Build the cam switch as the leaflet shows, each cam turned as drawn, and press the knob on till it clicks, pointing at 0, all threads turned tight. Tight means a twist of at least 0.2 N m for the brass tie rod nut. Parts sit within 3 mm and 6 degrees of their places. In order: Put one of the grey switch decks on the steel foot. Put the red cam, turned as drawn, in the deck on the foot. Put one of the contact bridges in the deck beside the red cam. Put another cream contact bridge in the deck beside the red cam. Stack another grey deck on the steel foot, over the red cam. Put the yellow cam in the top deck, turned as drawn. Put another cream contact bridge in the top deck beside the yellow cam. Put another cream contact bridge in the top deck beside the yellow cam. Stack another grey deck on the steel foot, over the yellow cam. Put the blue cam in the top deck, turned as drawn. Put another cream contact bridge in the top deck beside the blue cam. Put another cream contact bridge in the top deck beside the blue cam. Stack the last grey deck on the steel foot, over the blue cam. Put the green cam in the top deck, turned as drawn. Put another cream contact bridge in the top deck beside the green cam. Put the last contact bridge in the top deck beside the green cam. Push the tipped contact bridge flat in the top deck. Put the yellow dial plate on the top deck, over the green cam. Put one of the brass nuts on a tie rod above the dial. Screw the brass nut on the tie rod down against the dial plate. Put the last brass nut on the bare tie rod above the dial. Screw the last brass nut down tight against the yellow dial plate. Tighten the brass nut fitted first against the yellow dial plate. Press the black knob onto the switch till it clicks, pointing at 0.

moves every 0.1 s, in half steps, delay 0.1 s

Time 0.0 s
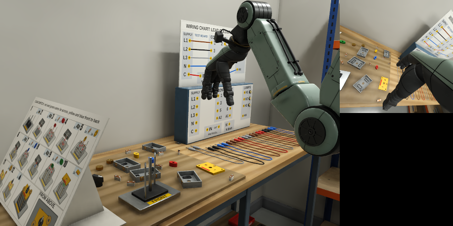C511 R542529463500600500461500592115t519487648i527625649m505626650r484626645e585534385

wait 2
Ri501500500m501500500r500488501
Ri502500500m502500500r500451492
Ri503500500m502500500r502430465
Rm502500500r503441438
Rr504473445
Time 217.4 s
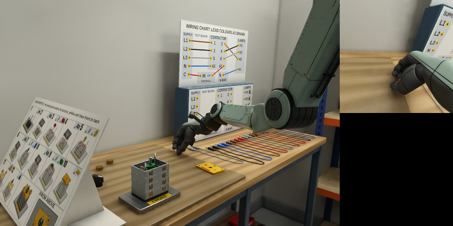C511 R515592525453588502479486597019t520538649i530574649m508577650r487549577e579529416

Rt500499500i500502500m500501500
Rt500499500i500502500m500502500
Rt500497500i500504500m500503500
Rt500495500m500503500r500500501
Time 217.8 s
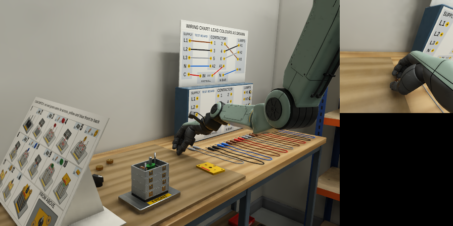C511 R515592525453588502479486597023t520536649i530576649m509579650r487549577e579529416

Ri500503501r500500502
Rt500497500i500502501
Rr500500502
Rt500499500i500501500
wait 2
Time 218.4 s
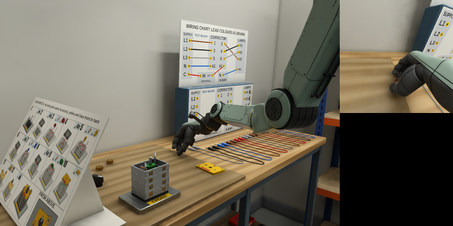C511 R515592525453588502479486597031t519531649i530581650m509582650r487548579e579529416

R500488500
R500478500
R502480501
R502486501500498500500
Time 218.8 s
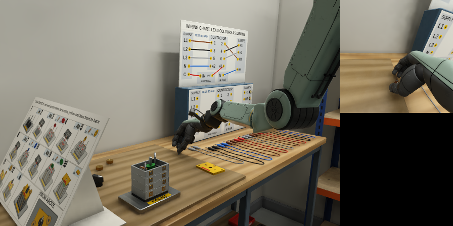C511 R515589525453588502479486597031t519531649i530581650m509582650r487548579e579529416

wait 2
R500500500
hold
R500500500
R500508500501498498500
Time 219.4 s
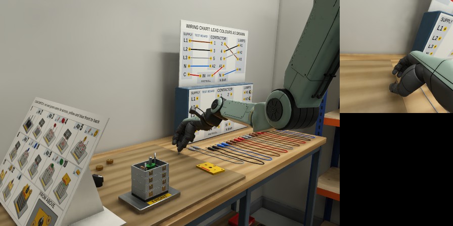C511 R515587525453588502478486597031t519531649i530581650m509582650r487548579e579529416

R500518500501496498500
R500520500
R499516502
R500508500
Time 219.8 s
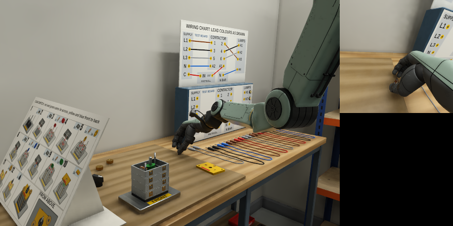C511 R515590525454589501476486596031t519531649i530581650m509582650r487548579e579528417

R500502500
hold
Rt500502500i500498500m500499500
Rt500505500i500495500m500495500
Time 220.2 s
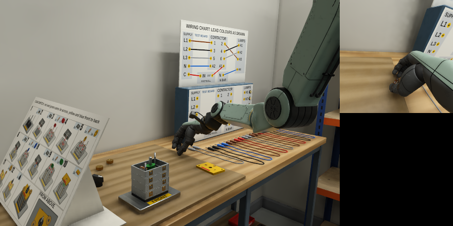C511 R515592526453588501476486596031t519531649i531581650m509582650r487548579e579528417

Ri500495500
Rt500504500i500495500m500495500
Rt500501500i500499500m500499500
Rt500501500i500499500r500500499
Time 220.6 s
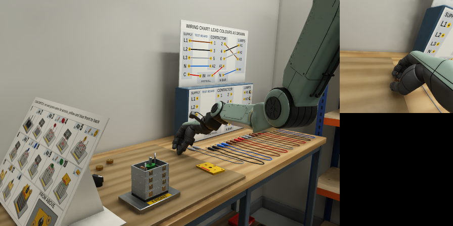C511 R515592526453589501476486596021t520536649i531575650m509576650r487548579e579528417

Rt500502500i500499500m500499500r500500498
hold
R500498500r500500498
R500490500t500502499i500499499m500498499
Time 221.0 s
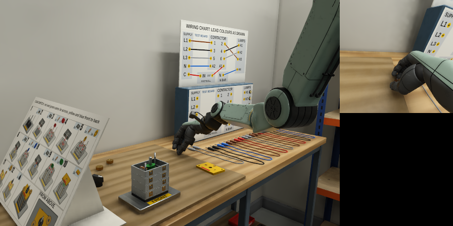C511 R515591526453589501476486596020t520537649i530574650m509576650r487549578e579528417

R500480500
R500474500i500499500
R501476498
R501486498
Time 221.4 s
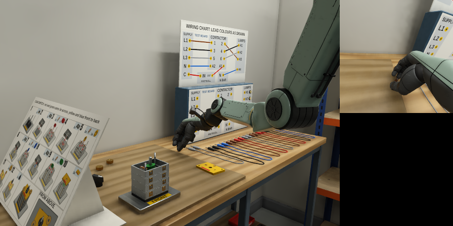C511 R515587526453589502476486596019t520537648i530573650m509576650r487549577e579529416

R500496500
hold
hold
R497490485499496502500
R493480465499490502500
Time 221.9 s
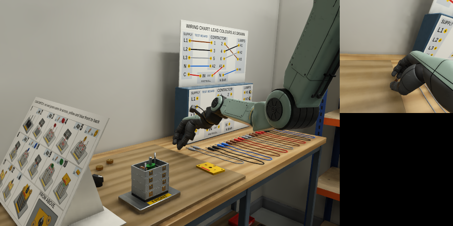C511 R515585524453588501475486596019t520537648i530573650m509576650r487549577e579529415

R487472442500484500500
R483468424500480500500
R480466411500478500500
R479464404500476500500
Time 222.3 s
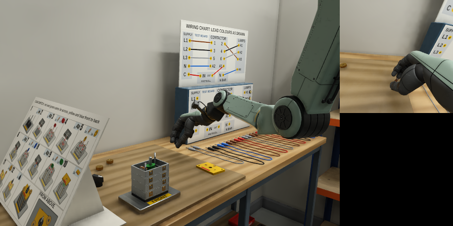C511 R512580511454588496464486592019t520537648i530573650m509576650r487549577e581532408

R478464403500474500500
R478466403499472502500
R478466403497472501500
R479466401497474501500
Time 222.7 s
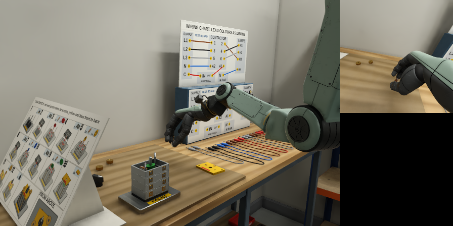C511 R508572490455589488448485584019t520537648i530573650m509576650r487549577e584535395

R479466401497474501500
R479466401497474501500
R476466402497472501500
R476468402500472500500
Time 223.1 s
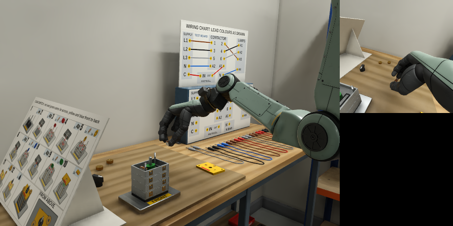C511 R503563465459589478431486571019t520537648i530573650m509576650r487549577e588537384

R477470400500474500500
R477474400497474501500
R479482406497474501500
R481492414497476501500
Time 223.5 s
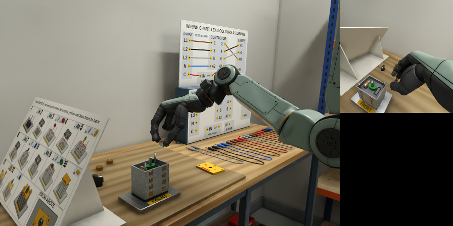C511 R499558446464589472420485558019t520537648i530573650m509576650r487549577e590537379

R486506439497482501500
R491516464497490501500
R495512484
R498506495500498500500
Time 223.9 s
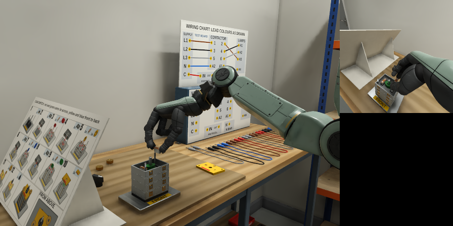C511 R496560434467589468414486550019t520537648i530573650m509576650r487549577e593537375

hold
hold
R499502502496500503500
R496506503495500504500
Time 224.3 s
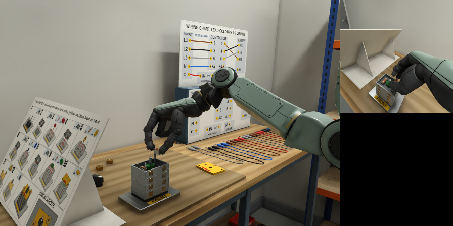C511 R496560434466588467414486549019t520537648i530573650m509576650r487549577e593537375

R496510503495502504500
R499514502
R500524500499500502500
R500530500499500502500
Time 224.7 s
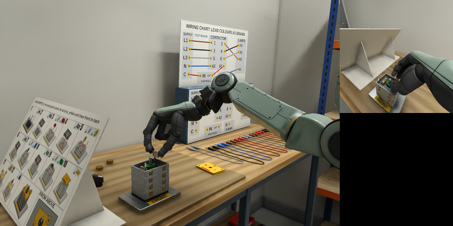C511 R496564434464587465415485550019t520537648i530573650m509576650r487549577e593537374

R503526499
R504518500
hold
hold
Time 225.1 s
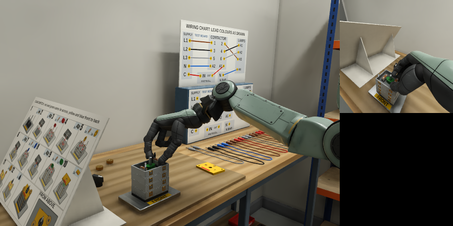C511 R496568434464586465415485550019t520537648i531574650m509576650r487549577e594537373

hold
R501500498501500498500
R501500498504500497500
R501500498
hold
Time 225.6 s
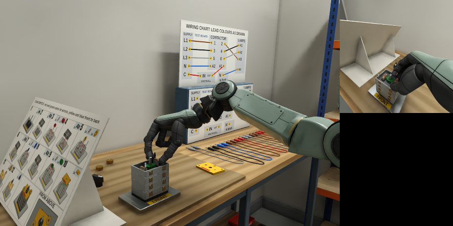C511 R496568434465587466415485550019t520537648i531574650m509576650r487549577e594537373

hold
R500500500497498501500
R500500500496496503500
hold
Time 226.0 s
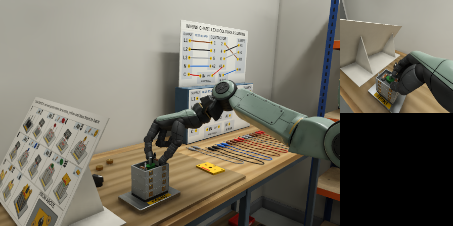C511 R496568434465587466415485550019t520537648i531574650m509576650r487549577e594537373

hold
R501500498499500502500
hold
hold
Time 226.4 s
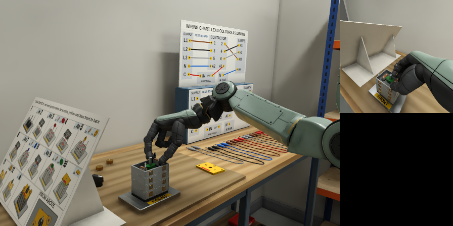C511 R496568434464586464414484549019t520537648i531574650m509576650r487549577e594537374

hold
Rt500501500i500499500m500499500
Rt500499500i500501500m500501500
hold
Rt500499500i500501500m500501500
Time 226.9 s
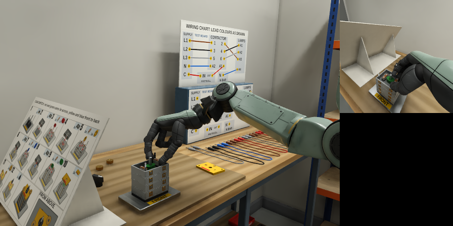C511 R496568434464586464414484549020t520536648i531575650m509576650r487549577e594537374

Rt500498500i500501500m500501500
Ri500502500m500502500
Rt500497500m500501500
Ri500501500
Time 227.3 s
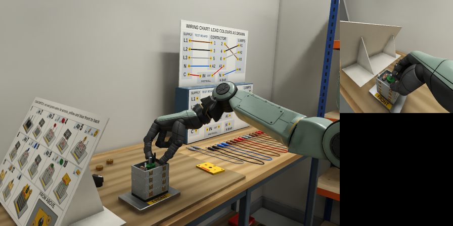C511 R496568434464586464414484549023t520535648i531577650m509578650r487549577e594537374

hold
hold
R500486500
R500470500
R500464500i500502500r500500501
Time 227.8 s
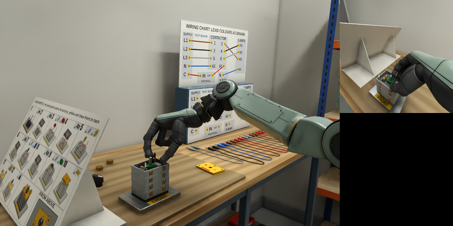C511 R496566434463586464414484549026t520533648i531577650m509579650r487549577e593537374

R500470500t500501500r500500502
R500482500i500501500
Rr500500502
Rt500500501
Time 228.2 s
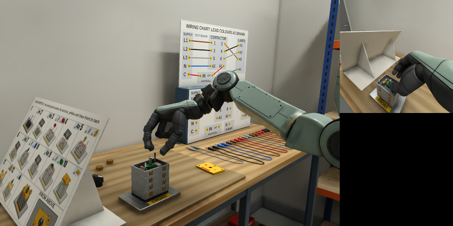C511 R496560434464586464414484549026t520534648i531579650m509579650r487548579e593537375

hold
Ri500501500
Rt518508500i501515501m500506502r500500502
Rt547528490i503543497m500534506r500499519
Rt559550472i504574480m499573496r496530556
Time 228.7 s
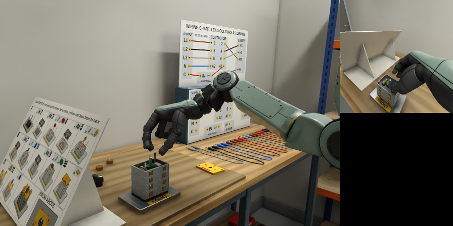C511 R496560434464586464414484549032t541542649i532597651m509589653r487547585e593537375

Rt542565454i502568472m497586478r492591555
Rt503566448i500543473m497568466r492616520
Rt489542465i500520483m498534474r495594479
Rt491515488i500506495m499509492r499533483
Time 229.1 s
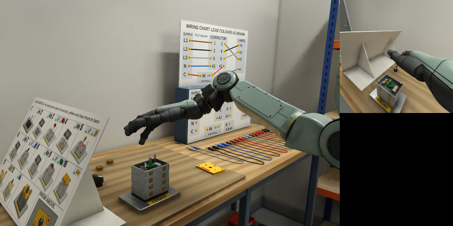C511 R496560434464586464414484549036t577619591i534667621m506681626r478660629e593537375

Rt499498503i501496504m500489510r500506494
Rt496489514i502489510m500438529r501474516
Rt485483519i503476519m501384503r505412513
Rt473479517i502471519m501385445r508383469
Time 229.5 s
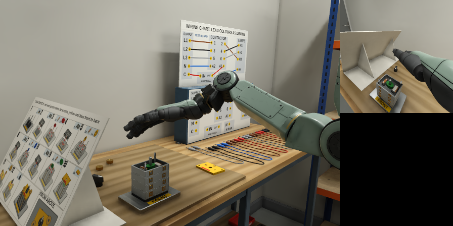C511 R496560434464586464414484549018t572614600i536660627m506641649r478650634e593537375

Rt472484510m500433430r507414430
Rt482491502i500487506m500483453
Rt493497499i500495502
Rt498497501m500501493
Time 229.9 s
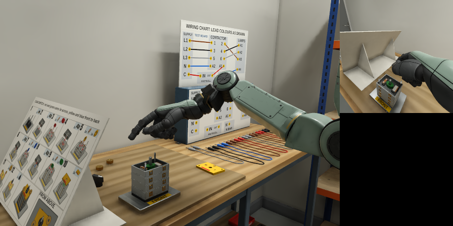C511 R496560434464586464414484549000t542596613i537633644m507547583r486545574e593537375

Rr500500498
R504502502505496498500t500498501
R509502505511490497500
R514504507517484497500
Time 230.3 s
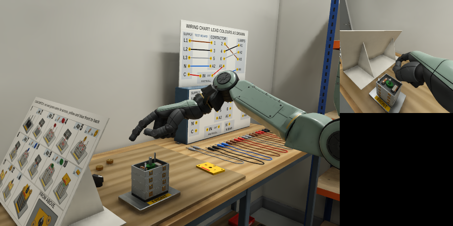C511 R497561434466588466412483545000t542593613i537632645m507548578r486545571e593537375

R519506512523478498500
R520508513526476498500
R523508512528476498500
R523508512529474501500
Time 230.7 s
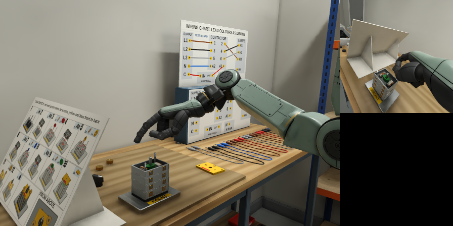C511 R501562437471593477407478529000t542593613i537632645m507548578r486545571e592537376

R523508512529474501500
R523510512528474503500
R523510512527474505500
R523510512526474507500
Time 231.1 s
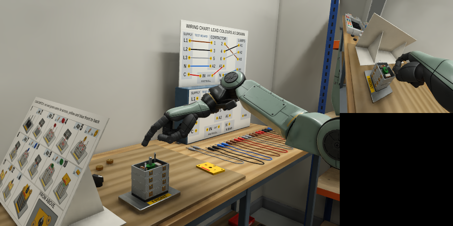C511 R507565440472596492404472504000t542593613i537632645m507548578r486545571e592537376

R525510513525474508500
R524510510523474507500
R520512508521476506500
R516510508517482506500
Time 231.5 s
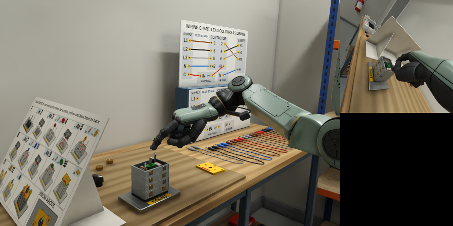C511 R512567444466594505408468477000t542593613i537632645m507548578r486545571e592537375

R511508505511488505500
R505504503
hold
hold
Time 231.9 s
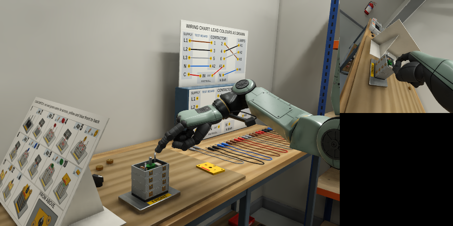C511 R513568445463592508411466471000t542593613i537632645m507548578r486545571e592537375

R499510502500498504500
R497518501497498510500
R497526501495498513500
R498528499496496516500
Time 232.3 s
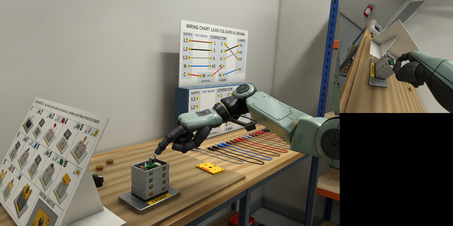C511 R513570445458591506413462470000t542593613i537632645m507548578r486545571e592537375

R498530499496496516500
R497528501495498513500
R497524501498498508500
R500520500
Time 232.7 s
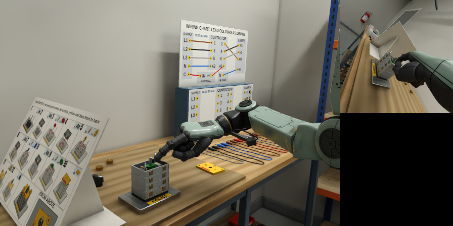C511 R512577445449586502418451469000t542593613i537632645m507548578r486545571e592537376

hold
hold
hold
R499502497
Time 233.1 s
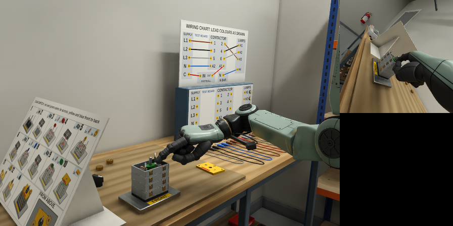C511 R512578445448585502418451469000t542593613i537632645m507548578r486545571e592537376

R500504496
R501504498
hold
R500502500
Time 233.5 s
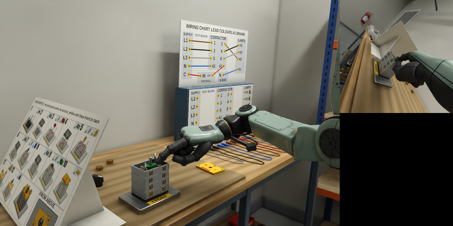C511 R512579444448586502418451469000t542593613i537632645m507548578r486545571e592537376

R498502499
hold
R498500499
hold
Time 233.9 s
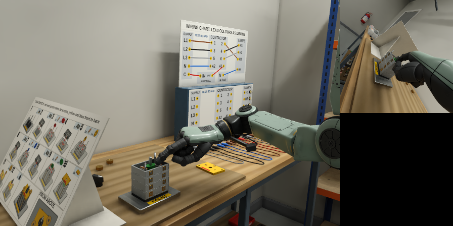C511 R512579444448585502418451469000t542593613i537633645m507548578r486545571e592537376

Ri500498501
hold
hold
R501498498
R499498497i499498500
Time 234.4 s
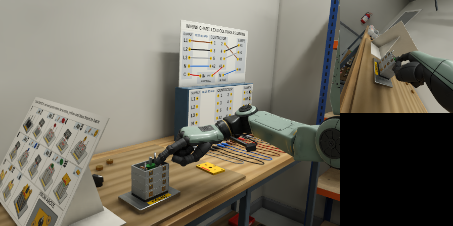C511 R512579444448585502418451469000t542593613i537632645m507548578r486545571e592537376

R497498496500494500500
R497498496500486500500
R496502498500482500500i500501500
R494504499498482499500
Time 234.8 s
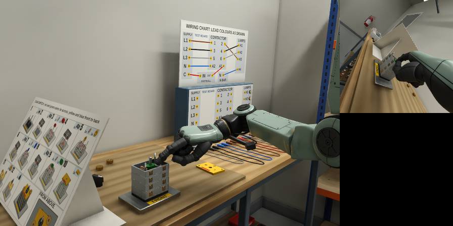C511 R511579443448585499421451463000t542593613i536630645m507548578r486545571e591537378

R496502500498488499500
hold
hold
R503500499
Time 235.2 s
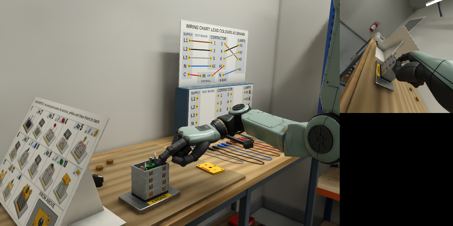C511 R510579443449586494423451458000t542593613i537631645m507548578r486545571e589537382

R503504499
hold
R500502500
R500502500
